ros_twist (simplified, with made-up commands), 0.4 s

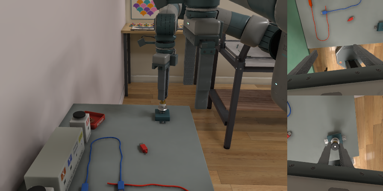R 527 -112 95, 0 0 -100, -41 -91 0, 27. L 495 223 253, 0 0 -100, 0 -100 0, 128. Camera 631 774 483, -3 -91 -40, -100 3 1

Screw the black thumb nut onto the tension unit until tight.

right_twist: {linear: {x: 0.000, y: 0.000, z: 0.000}, angular: {x: 0.00, y: 0.00, z: -2.06}}
right_gripper: {position: 0.016}
left_twist: {linear: {x: 0.000, y: 0.000, z: 0.000}, angular: {x: 0.00, y: 0.00, z: 0.00}}
left_gripper: {position: 0.128}
